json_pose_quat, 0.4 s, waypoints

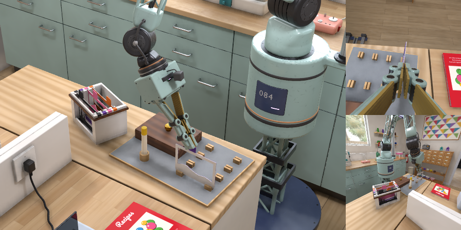R 674 -35 158, 4 56 -83, 100 -8 0, 1. Base. Camera 1880 652 1210, -70 -43 -57, -54 84 2
{"arm": {"position": [0.674, -0.035, 0.158], "rotation": [0.199, -0.704, -0.647, -0.215], "gripper": 0.001}, "base": [0.000, 0.000, 0.000]}

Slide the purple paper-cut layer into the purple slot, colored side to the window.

{"arm": {"position": [0.673, -0.059, 0.251], "rotation": [0.151, -0.797, -0.522, -0.264], "gripper": 0.000}}
